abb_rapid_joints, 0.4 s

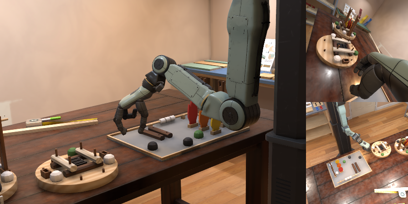R joints 1 -2 118 24 -86 -37, 509 91 1026, 1 1 -100, 76 65 2, 41, tips 19 26 148, 31 86 150, 8 86 150, -14 48 79. Torso joints 831. Base. Camera -618 1059 1504, 70 -67 -25, -70 -71 -5
MoveAbsJ [1.1,-2.2,118.3,24.2,-86.2,-36.9], vmax, fine, tool0;
g_MoveTo 40.9;
Set_thumb [19.1,26.2,148.3];
Set_index [30.6,86.0,149.8];
Set_middle [7.9,86.4,149.9];
Set_ring [-13.8,47.9,79.3];
Set_torso [831.5];
Set_base [0.0,0.0,0.0];

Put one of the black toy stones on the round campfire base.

MoveAbsJ [8.8,-4.8,118.3,19.4,-81.5,-30.6], vmax, fine, tool0;
g_MoveTo 40.7;
Set_thumb [19.2,26.5,148.3];
Set_index [30.6,85.6,149.8];
Set_middle [7.8,86.5,150.0];
Set_ring [-13.8,47.9,79.4];
